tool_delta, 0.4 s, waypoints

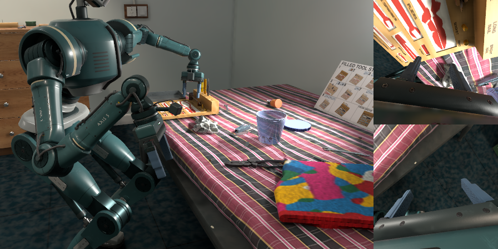R -58 397 790, 33 94 -11, -10 -8 -99, 110. L 23 463 1713, -8 95 -29, 96 0 -28, 64. Base. Camera 575, 0 34 94, 100 0 0

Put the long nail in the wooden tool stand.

R500500500500500500500 L500500500500500500500 B496505471
